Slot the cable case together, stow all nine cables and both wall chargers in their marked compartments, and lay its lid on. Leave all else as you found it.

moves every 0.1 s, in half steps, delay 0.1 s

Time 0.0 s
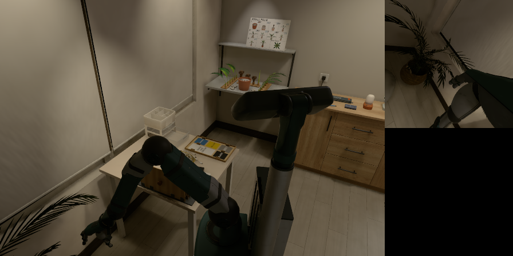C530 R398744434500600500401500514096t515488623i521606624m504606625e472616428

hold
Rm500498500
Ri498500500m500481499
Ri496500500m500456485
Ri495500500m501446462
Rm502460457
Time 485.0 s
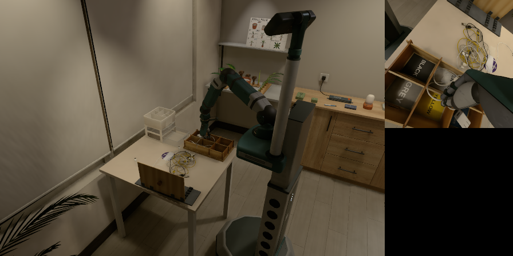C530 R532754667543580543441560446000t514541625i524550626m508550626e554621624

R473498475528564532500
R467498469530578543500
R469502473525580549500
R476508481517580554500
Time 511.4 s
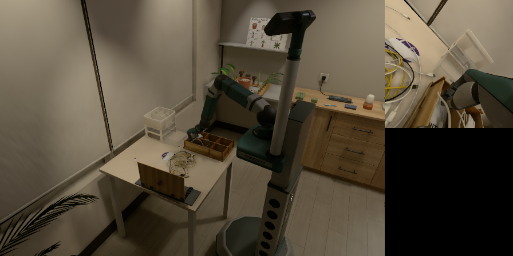C530 R501765667504599512422495563000t516542625i523548625m506544625e546632622

R516518521500506500500
R515520518499508502500
R513526510498508503500
R509532505495510504500
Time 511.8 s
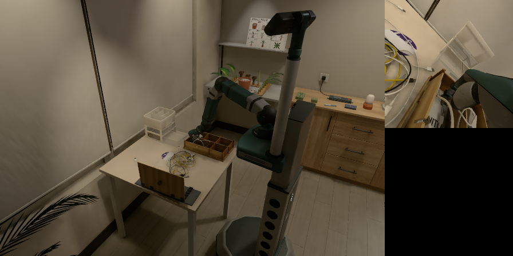C530 R503769670503599511425495566000t516542625i523548625m506544624e547635624

R506532501495510504500
R505522499
hold
hold
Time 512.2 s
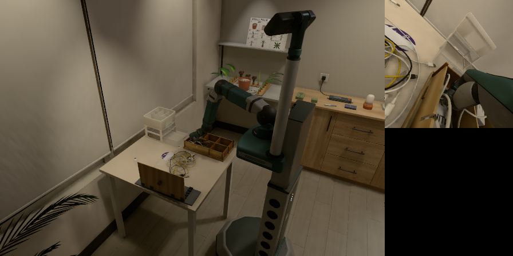C530 R504774670501600508429495570000t516542625i523548625m506544624e547640625

R500500500
hold
hold
hold
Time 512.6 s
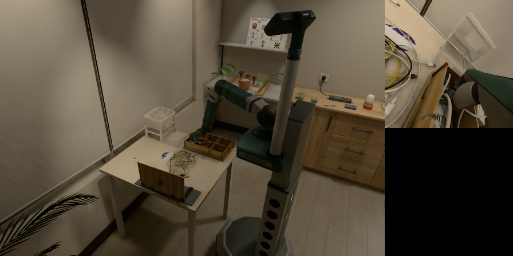C530 R504774670501600508429495570000t516542625i523548625m506544624e547640625

hold
hold
hold
hold
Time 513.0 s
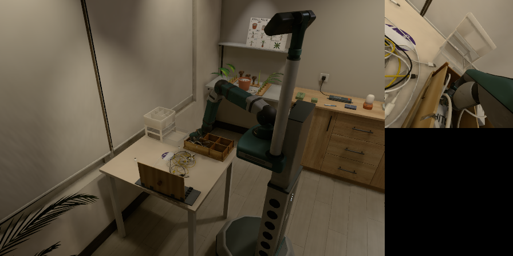C530 R504774670501600508429495570000t516542625i523548625m506544624e547640625

hold
hold
hold
hold
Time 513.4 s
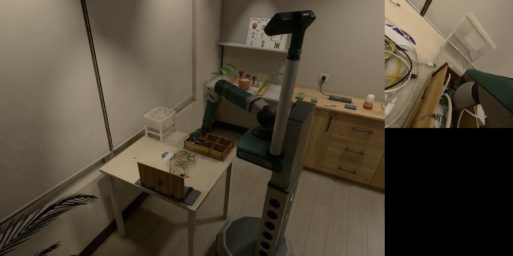C530 R504774670501600508429495570000t516542625i523548625m506544624e547640625

R500498496491518511500
R501494491481534521500
R501492491476544525500
R501494491474544524500
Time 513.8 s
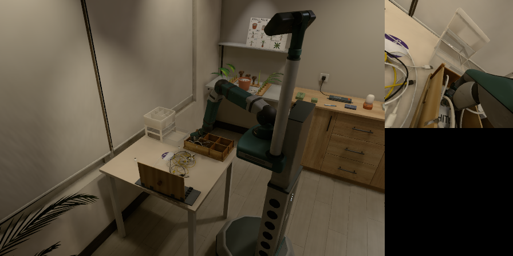C530 R504773669490600498444496583000t516542625i523548625m506544624e547639625

R501496491474544522500
R501496494475542520500
R500496496483526513500
R501498498493510505500
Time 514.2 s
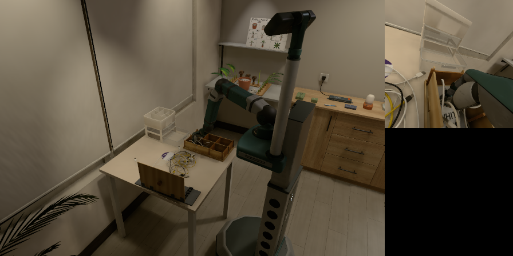C530 R503772667475596487469505595000t516542625i523548625m506544624e548638626

hold
hold
R502500501m499495497
R503500499500500500500t500509496i500501500m500503499
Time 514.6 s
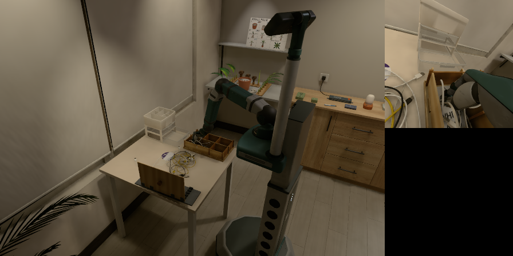C530 R504772667475596486469506595000t516542625i523548625m506544624e548638626

R504500498t500493499i502512501m501516501
R503500495t500486499i501521500m501527503
R502498497t499480501i501521500m501519502
Rt499484501i499514500m499513500
